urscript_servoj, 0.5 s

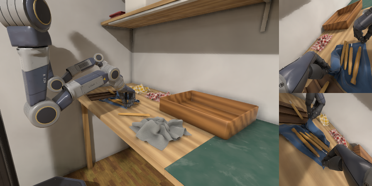R joints -50 6 39 102 5 -66 -13, 475 -76 782, 8 4 -100, 92 39 9, 0, tips 13 44 125, 20 51 126, 2 48 126, -12 47 122, -27 49 109. L joints 4 22 -2 91 27 -79 -28, 534 128 824, 1 -13 -99, -86 51 -7, 0, tips 13 -44 124, 24 -51 126, 2 -52 126, -13 -47 122, -28 -49 109. Torso joints 554. Base. Camera 74 -766 1070, 56 78 -27, 81 -58 1
servoj([-0.8690, 0.1040, 0.6725, 1.7808, 0.0944, -1.1451, -0.2287]) # right
rq_move(255) # right
set_thumb([0.013, 0.044, 0.125]) # right
set_index([0.020, 0.051, 0.126]) # right
set_middle([0.002, 0.048, 0.126]) # right
set_ring([-0.012, 0.047, 0.122]) # right
set_little([-0.027, 0.049, 0.109]) # right
servoj([0.0668, 0.3773, -0.0311, 1.5842, 0.4647, -1.3845, -0.4907]) # left
rq_move(255) # left
set_thumb([0.013, -0.044, 0.124]) # left
set_index([0.024, -0.051, 0.126]) # left
set_middle([0.002, -0.052, 0.126]) # left
set_ring([-0.013, -0.047, 0.122]) # left
set_little([-0.028, -0.049, 0.109]) # left
set_torso([0.554])
set_base([0.000, 0.000, 0.0000])

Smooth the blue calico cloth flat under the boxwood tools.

servoj([-0.9077, -0.0359, 0.6396, 1.8809, 0.0409, -1.1197, -0.0228]) # right
set_thumb([0.019, 0.075, 0.111]) # right
set_index([0.019, 0.033, 0.118]) # right
set_middle([0.005, 0.039, 0.121]) # right
servoj([0.0448, 0.4187, -0.0402, 1.5181, 0.4354, -1.3416, -0.4567]) # left
set_thumb([0.019, -0.072, 0.111]) # left
set_index([0.019, -0.032, 0.117]) # left
set_middle([0.004, -0.042, 0.121]) # left
set_ring([-0.013, -0.046, 0.122]) # left
set_base([0.000, 0.000, 0.0001])
